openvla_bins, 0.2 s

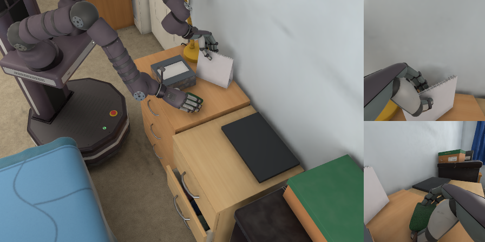R 47 -98 1535, 60 15 78, 69 39 -61, 67, tips 16 2 139, 21 80 140, 4 87 141, -13 93 136, -27 80 121. L 139 -301 1558, 44 80 41, -65 60 -46, 15, tips 15 -27 140, 21 -56 140, 4 -56 140, -13 -54 136, -28 -54 121. Camera 1169, 0 -62 -78

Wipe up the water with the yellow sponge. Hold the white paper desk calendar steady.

121 134 116 128 128 128 117 128 128 128 128 128 128 128 128 128 128 128 128 128 128 128 128 128 128 128 128 128 1 128 128 128 128 128 128 128 128 128 128 128 128 128 128 128
